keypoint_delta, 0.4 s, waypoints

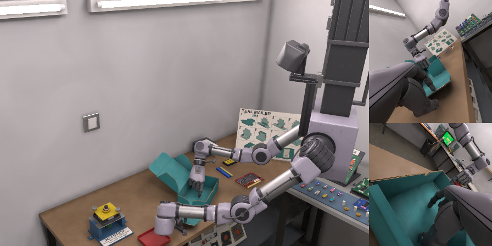R 92 1102 1605, -14 99 -1, -3 -1 -100, 39, tips 16 9 124, 24 82 125, 5 44 71, -11 41 63, -27 38 57. L 13 1091 1334, 16 88 44, -30 47 -83, 9, tips 15 -29 124, 22 -64 125, 5 -43 74, -11 -40 66, -27 -38 60. Base. Camera 1119, 1 40 92, 100 -2 0

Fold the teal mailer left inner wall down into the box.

R505517499502501501502500492t499500500i500502500m500500502r500499502l500500502 L504501498501498503498502495t500500500i500500500m500500500r500500500l500500500 B500500500
